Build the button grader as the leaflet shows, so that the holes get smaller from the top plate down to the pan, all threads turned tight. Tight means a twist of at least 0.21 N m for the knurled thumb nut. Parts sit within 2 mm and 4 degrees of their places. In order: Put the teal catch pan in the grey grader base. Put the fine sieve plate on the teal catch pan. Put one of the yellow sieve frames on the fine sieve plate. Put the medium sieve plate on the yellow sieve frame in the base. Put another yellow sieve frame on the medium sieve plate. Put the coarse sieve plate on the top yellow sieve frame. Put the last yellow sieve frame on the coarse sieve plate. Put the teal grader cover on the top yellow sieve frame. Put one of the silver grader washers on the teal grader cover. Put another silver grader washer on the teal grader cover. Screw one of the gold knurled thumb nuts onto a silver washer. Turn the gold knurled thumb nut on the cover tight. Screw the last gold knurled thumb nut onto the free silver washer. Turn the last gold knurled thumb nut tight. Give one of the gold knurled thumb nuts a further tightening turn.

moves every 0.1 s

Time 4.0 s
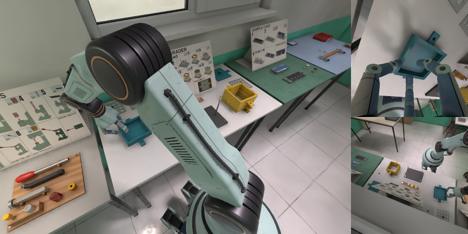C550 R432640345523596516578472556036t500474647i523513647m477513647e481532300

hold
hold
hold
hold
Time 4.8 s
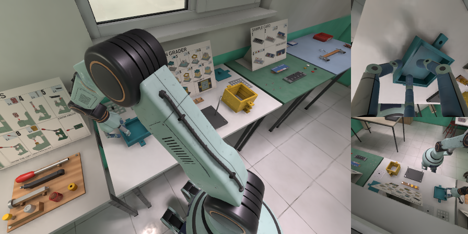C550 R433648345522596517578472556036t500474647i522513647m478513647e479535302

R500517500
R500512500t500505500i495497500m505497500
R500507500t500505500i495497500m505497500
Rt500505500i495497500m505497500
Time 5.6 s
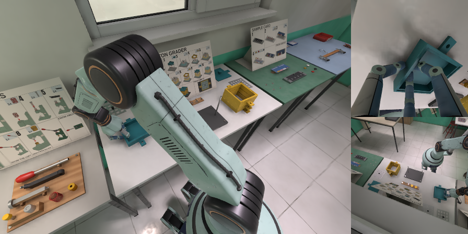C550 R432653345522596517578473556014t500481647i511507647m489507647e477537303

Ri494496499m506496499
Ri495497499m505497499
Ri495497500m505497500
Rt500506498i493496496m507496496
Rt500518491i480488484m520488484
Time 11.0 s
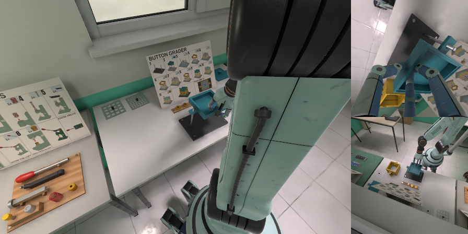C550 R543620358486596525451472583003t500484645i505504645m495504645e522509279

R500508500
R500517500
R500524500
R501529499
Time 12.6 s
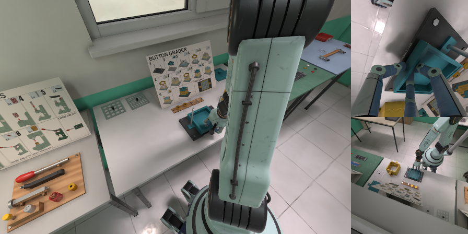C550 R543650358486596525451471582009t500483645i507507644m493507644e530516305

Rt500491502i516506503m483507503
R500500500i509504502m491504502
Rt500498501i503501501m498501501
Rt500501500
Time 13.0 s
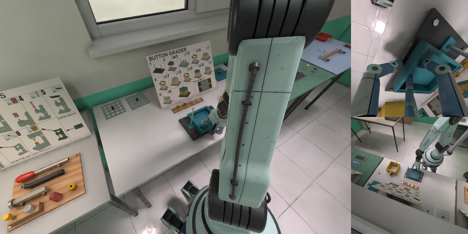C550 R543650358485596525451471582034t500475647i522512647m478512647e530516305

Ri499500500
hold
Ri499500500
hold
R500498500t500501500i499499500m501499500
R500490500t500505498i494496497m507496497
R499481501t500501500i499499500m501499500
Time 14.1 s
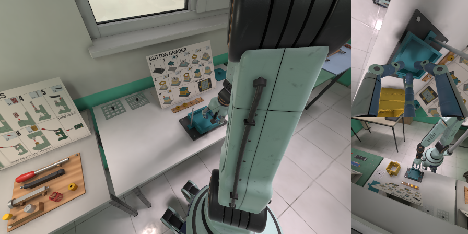C550 R540633362486596523446473580024t500479646i517510645m483509645e525511291

R475464527499494498500t500499501
R471467527499495499500
R467471527499495499500
R464476526499495499500
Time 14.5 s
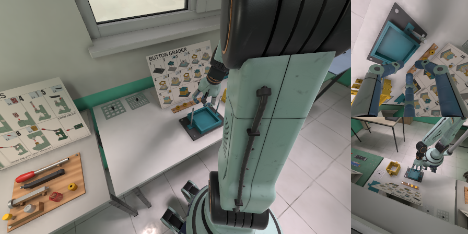C550 R527618373488597520439476576027t500478647i519511647m481511647e523511289

R460479525499495499500
R458482523500495500500
R456487521500495500500
R454491519500495499500
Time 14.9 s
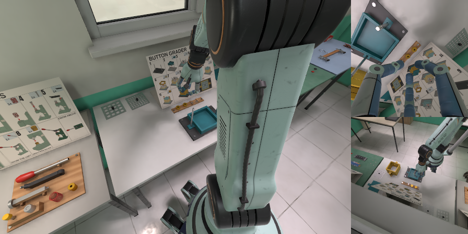C550 R509610383488598518433479571027t500478647i519511647m481511647e520513293

R452494518499495499500
R451498517499495499500
R451502515500495499500
R450506513500495500500
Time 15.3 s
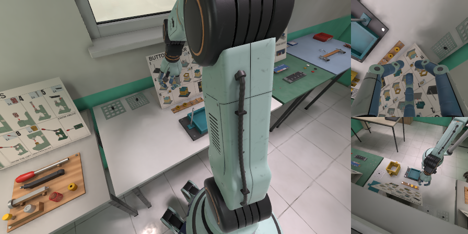C550 R487608390490598516428482566027t500478647i519511647m481511647e515517302

R451509512500495500500
R452513512500495499500
R453517513500495499500
R455520513500495499500
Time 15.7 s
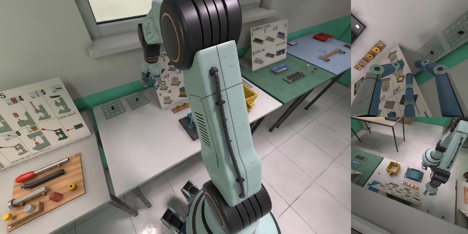C550 R466614395491599515422484561027t500478647i519511647m481511647e506525312

R456523514500495499500
R459526516500495499500
R463529519500495500500
R466531521500495500500
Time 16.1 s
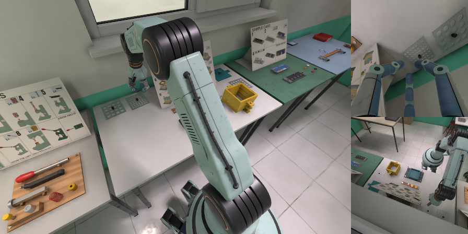C550 R447625402492599513418486555027t500478647i519511647m481511647e495538323

R471531523500496499500
R478529523500496499500
R486526518
R493520511
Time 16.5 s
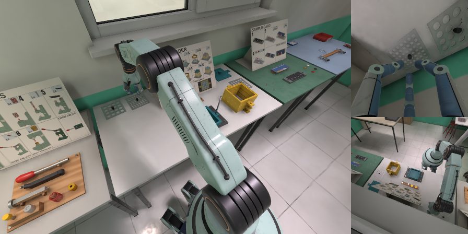C550 R437637411494599512415488551027t500478647i519511647m481511647e488556333

R498511504
R500503501501499500500
hold
hold
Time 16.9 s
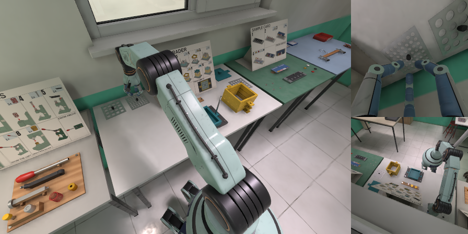C550 R436640412493599513414488550027t500478647i519511647m481511647e487558334

R499510501
R499519501
R499522501500501500500
R500521500t500505500i495497500m505497500
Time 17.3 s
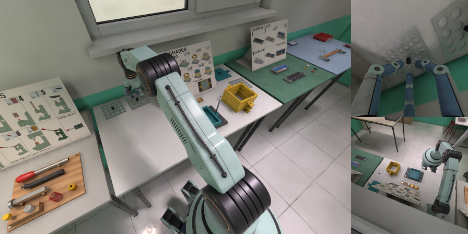C550 R436647413493599513414488550027t500478647i519511647m481511647e486561335

R501518500
R500513500t500506500i495497500m505497500
R500507500t500506500i495497500m505497500
Rt500505500i495497500m505497500
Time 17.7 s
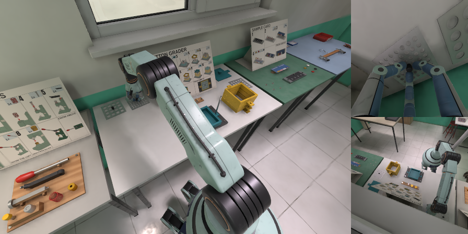C550 R436653413493599513415488550015t500485647i513508647m487508647e485563336

Rt500505500i495497500m505497500
R500500500t500501499i498499499m502499499
Rt500512493i484491489m516491489
Rt500523485i472484477m529483476
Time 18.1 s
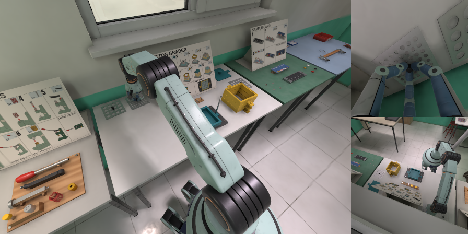C550 R436653413493599513415488550008t500488646i510506646m490506647e485563336

Rt500530479i465480467m536479466
Rm535480468
R500499500
R500493499t500528481
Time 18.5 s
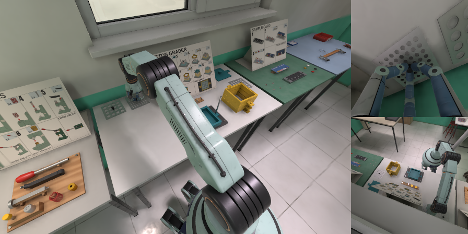C550 R436652413493599513415488550007t500489645i510506646m490506646e485563336

R502486497
R506479490
R512474482
R518470473
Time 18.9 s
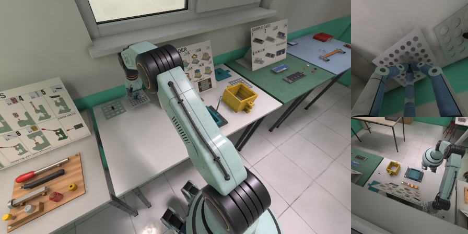C550 R440643407493599513415487550007t500489645i510506646m490506646e488554332

R522468468
R525467467
R528469467
R531470467
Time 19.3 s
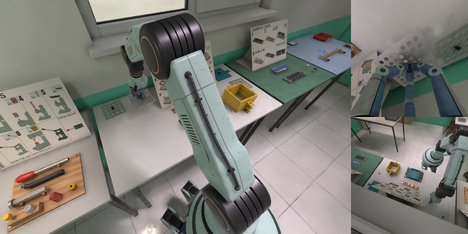C550 R452629392493599514415487550007t500489645i510506646m491506646e496534319

R533471468
R535473470
R537474472
R540476474500501499500
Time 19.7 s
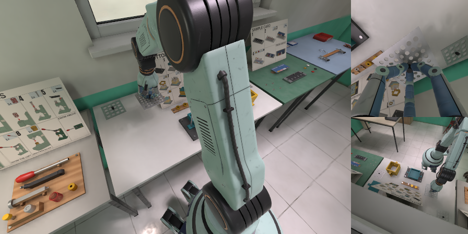C550 R468617380493599514415487550007t500489645i510506646m491506646e507520304

R542478476
R543479479500501499500
R546480482500502499500
R548482484
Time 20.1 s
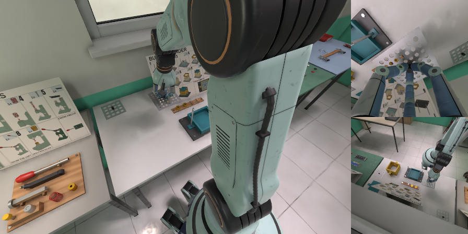C550 R487608371493599515416486552007t500489645i510506646m490506646e517512289

R549485487i467479469m534479468
R551488491500501499500
R553490494
R553494497500501499500
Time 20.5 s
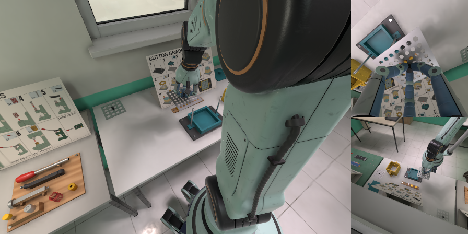C550 R510604367493599515416486553007t500489645i510506646m490506646e521509278

R553499500500502499500
R553506504
R549514507501501499500
R537528508501501498500
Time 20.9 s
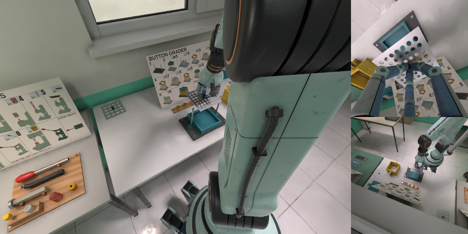C550 R532608369494598516417486554007t500489645i510506646m490506646e522509281

R524541506501501498500
R512549504
R505551501500501499500
R501546500
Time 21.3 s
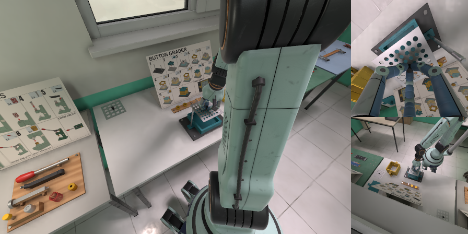C550 R536629370495599516418487555007t500489645i510506646m490506646e524512293

R500538501
R500529500
R500519500
R500509500
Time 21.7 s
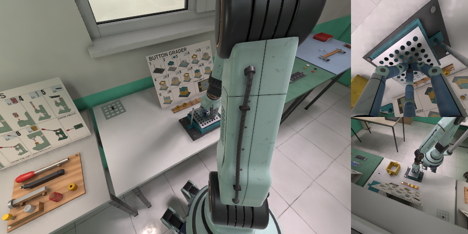C550 R536640371495598517418487555007t500489645i510506646m490506646e525515302

hold
R500500500
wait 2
R500502500498500499500
R500504501497500499500
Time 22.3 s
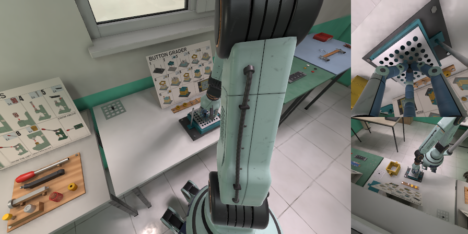C550 R536641371496599516418488555007t500489645i510506646m490506646e525516304

R500504501498500499500
R500503500
R499501499499499500500
R499501498
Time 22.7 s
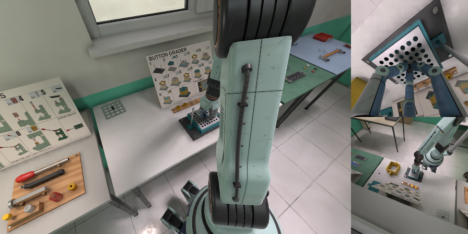C550 R536642371497599513417490555007t500489645i510506646m490506646e525517305

R500502499499500501500
R500502500498500501500
R500502501497500501500
R500502501
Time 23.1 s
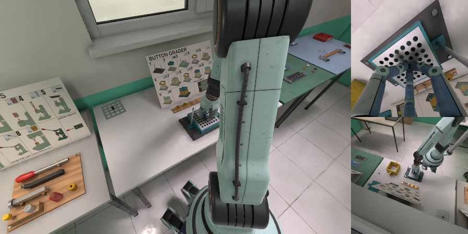C550 R536643370495599510417490555007t500489645i510506646m490506646e525517307

R500501501499500500500
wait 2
Rt500522487i473483478m527482478
Rt500508496i490493494m510493494
Rt500499500i501500500m499501500
Rt500497500i503502500m498502500
